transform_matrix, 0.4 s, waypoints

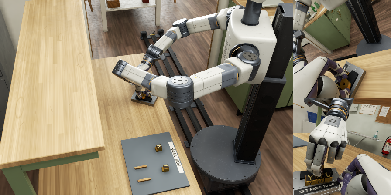R 546 139 27, -2 58 -81, 73 57 39, 0, tips 21 44 80, 17 51 125, 6 43 74, -10 40 66, -23 38 60. L 506 194 46, 0 -1 -100, 65 76 -1, 20, tips 15 -28 124, 24 -62 126, 6 -62 125, -10 -42 56, -22 -42 51. Base. Camera 326 1281 1004, 11 -74 -66, -99 -15 0
right matrix: -0.685 0.728 -0.021 0.546 0.584 0.566 0.581 0.139 0.435 0.386 -0.813 0.027; gripper: 0.000; thumb: 0.021 0.044 0.080; index: 0.017 0.051 0.125; middle: 0.006 0.043 0.074; ring: -0.010 0.040 0.066; little: -0.023 0.038 0.060
left matrix: -0.757 0.654 -0.004 0.506 0.654 0.757 -0.008 0.194 -0.002 -0.008 -1.000 0.046; gripper: 0.020; thumb: 0.015 -0.028 0.124; index: 0.024 -0.062 0.126; middle: 0.006 -0.062 0.125; ring: -0.010 -0.042 0.056; little: -0.022 -0.042 0.051
base: 0.000 0.000 0.000

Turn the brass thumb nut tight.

right matrix: -0.680 0.733 -0.027 0.546 0.591 0.569 0.572 0.138 0.435 0.373 -0.820 0.020; thumb: 0.021 0.044 0.081; index: 0.016 0.052 0.125; little: -0.022 0.038 0.061
left matrix: -0.116 0.993 -0.005 0.506 0.993 0.116 0.003 0.195 0.004 -0.005 -1.000 0.045; gripper: 0.005; thumb: 0.017 -0.045 0.119; index: 0.022 -0.054 0.123; middle: 0.006 -0.056 0.122; ring: -0.011 -0.042 0.056; little: -0.021 -0.042 0.051
